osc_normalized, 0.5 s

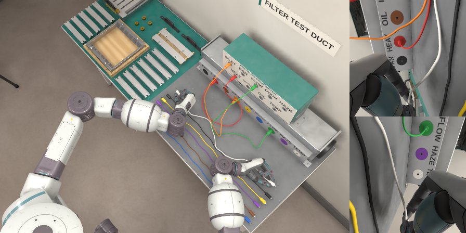R 931 -330 53, 11 -89 -45, 99 12 2, 1, tips 20 43 153, 24 72 155, 9 56 78. L 930 287 62, 16 87 -47, -99 15 -6, 1, tips 20 -42 153, 24 -71 155, 9 -55 78. Base. Camera 546 -370 1479, 18 37 -91, 75 -65 -12

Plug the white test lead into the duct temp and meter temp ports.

[0.124, 0.039, 0.059, -0.179, 0.185, 0.439, 1.00, 0.006, 0.045, -0.015, 0.009, -0.034, -0.017, 0.000, 0.000, 0.000, 0.027, -0.656, 0.254, 0.074, 0.075, -0.523, 1.00, 0.005, -0.030, -0.013, 0.008, 0.022, -0.009, 0.000, 0.000, 0.000, 0.000, 0.000, 0.000]
